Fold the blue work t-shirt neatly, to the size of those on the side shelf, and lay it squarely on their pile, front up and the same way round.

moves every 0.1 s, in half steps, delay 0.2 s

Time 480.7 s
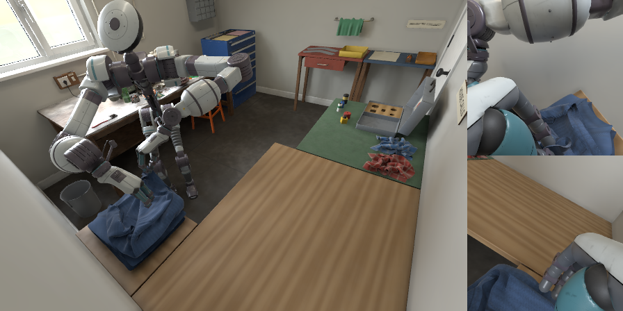C540 R401665384507599514588501453044t521526653i530590655m506590655e289647455 L392666428483595475553530579000t522451652i529431655m506432653e501597535

R556512507502494499500t500498500i500501500m500501500
R542510506501494498500t500496500i500504500m500504500
R530504504501496498500t500494500i500506500m500506500
R516502502t500492500i500507500m500508500
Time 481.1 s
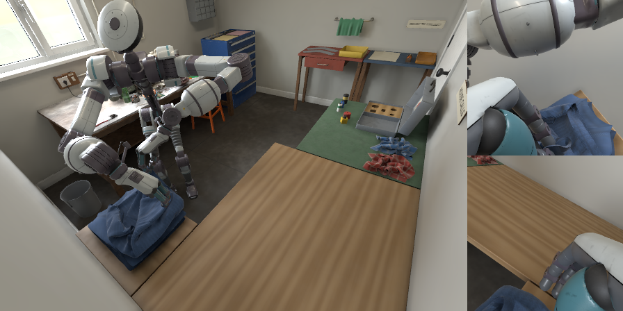C540 R415667385506598516591501458050t521523653i530593655m506593655e302645454 L392666428483595475553530579000t522451652i529431655m506432653e501597535

Ri500505500m500505500
hold
hold
R500502506499500502500t500501500i500499500m500499500
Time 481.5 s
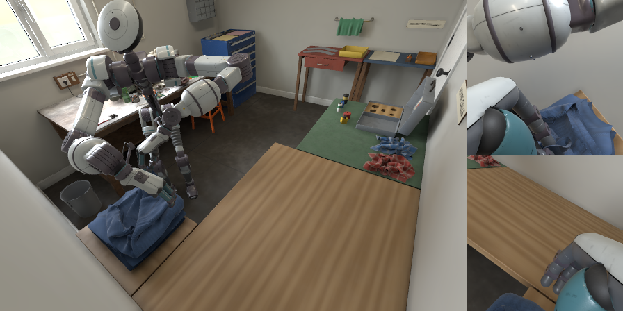C540 R418668385507598516591500459065t521515653i530600655m506601655e305645454 L392666428483595475553530579000t522451652i529431655m506432653e501597535

R500504516501502504500t500503500i500498500m500498500
R497510526504504507500t500504500m500499500
R496514530506504510500t500507500i500497500m500498500
R496524530506504510500t500502500m500497500
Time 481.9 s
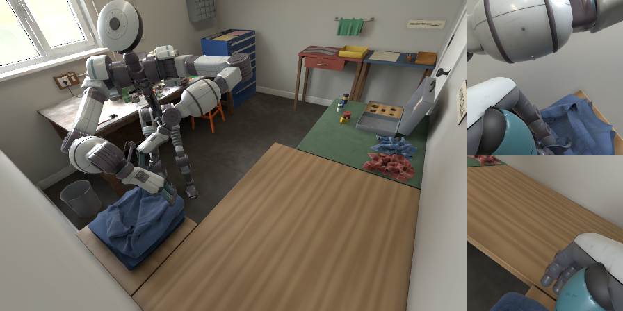C540 R418668388505599516591502458063t521517653i530599655m506600655e305645454 L392666428483595475553530579000t522451652i529431655m506432653e501597535

R498532529504502507500t500502500m500498500
R497540520t500505500i500496500m500497500
R499536510t501500500i500499500m500499500
R499530504t500499500
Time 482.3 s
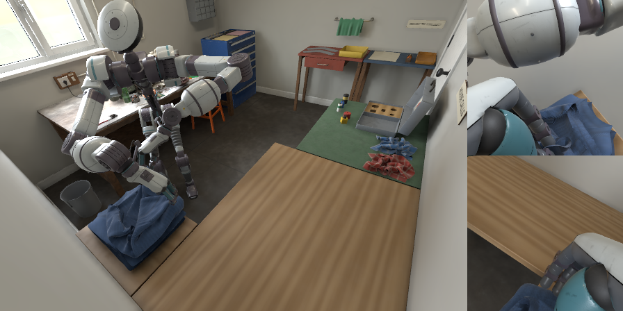C540 R417674394500598520590509456056t521520653i530597655m506597655e304647455 L392666428483595475553530579000t522451652i529431655m506432653e501597535

R499522502t500497500
R499512502
R500504500
hold
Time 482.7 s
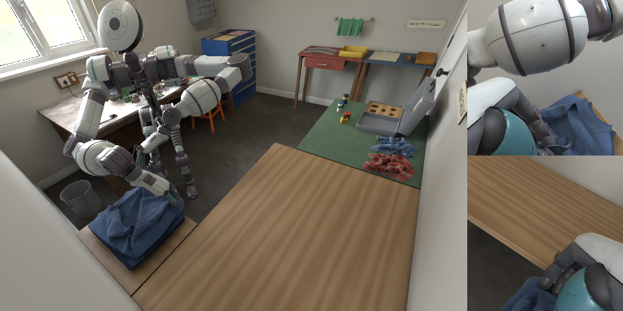C540 R417679395500598520590509456055t522520653i530596655m506596655e303651456 L392666428483595475553530579000t522451652i529431655m506432653e501597535

Rt500502500i500498500m500498500
Ri500499500m500499500
Rt500506499i500496499m500498499
Rt500502500i500498500m500498500
Rt500503500i500498500m500498500
Rt500499500m500499500
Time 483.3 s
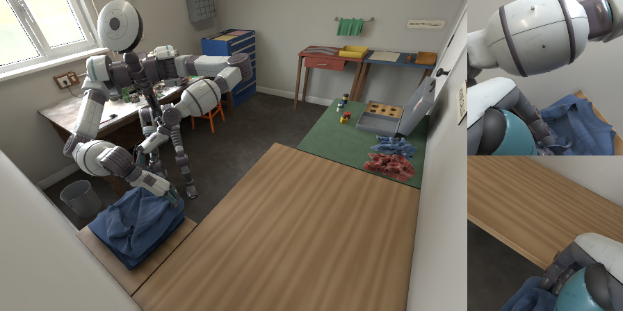C540 R417680395500598520590509456052t522522653i530594654m506595654e303651456 L392666428483595475553530579000t522451652i529431655m506432653e501597535

Rt500501500i500499500
Rt500505500i500496500m500498500
Rt500510498i500494499m500497499
Rt500499500i500499500m500499500
Rt500498500
Rt500500501i500499500m500499500
